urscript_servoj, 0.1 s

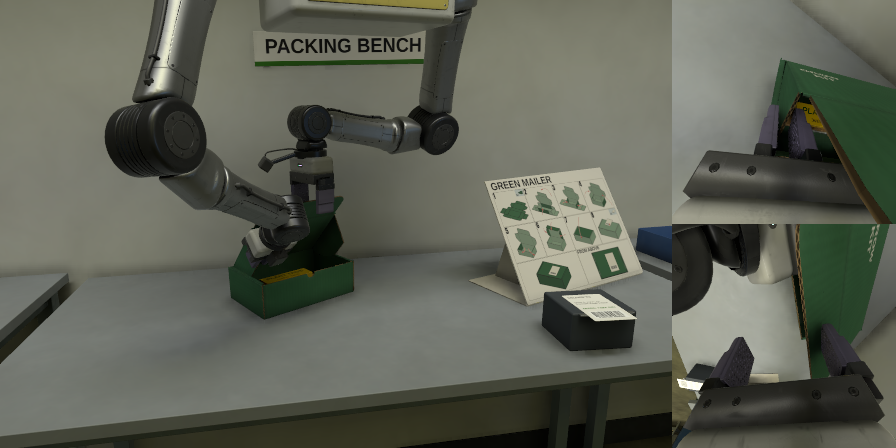R joints 21 13 -92 115 21 -100 -5, 148 37 1044, 0 0 -100, 98 19 0, 84. L joints -26 23 -49 98 -67 -58 103, 187 155 933, 77 17 -62, 25 -97 4, 16. Torso joints 679. Base. Camera -803 417 1245, 88 -40 -24, -42 -91 -3
servoj([0.3624, 0.2269, -1.6087, 1.9985, 0.3588, -1.7464, -0.0873]) # right
rq_move(27) # right
servoj([-0.4607, 0.4009, -0.8598, 1.7056, -1.1615, -1.0106, 1.7912]) # left
rq_move(211) # left
set_torso([0.679])
set_base([0.000, 0.000, 0.0000])

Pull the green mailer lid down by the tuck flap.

servoj([-0.4712, 0.4033, -0.8619, 1.7170, -1.1681, -1.0161, 1.7912]) # left
set_base([0.000, 0.000, -0.0002])
